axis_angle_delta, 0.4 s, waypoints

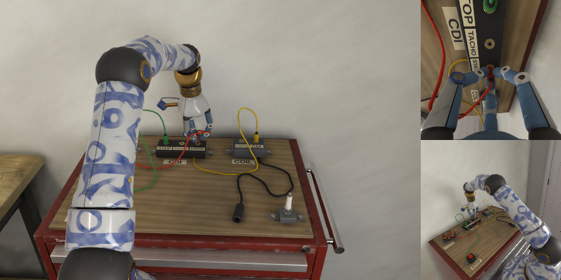R 641 -107 57, 8 -9 -99, 86 -50 12, 8, tips 0 -13 146, 10 6 146, -10 5 146. Base. Camera -283 -184 620, 85 4 -53, 4 -100 0

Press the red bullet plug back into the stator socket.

position: 0.0 0.0 -0.7; rotation: 0.10 0.99 -0.02 0.1; gripper: 0.7; thumb: 0.0 1.9 -1.1; index: -2.2 -1.5 -1.7; middle: 2.0 -1.3 -1.4
base: 0.0 0.0 0.0
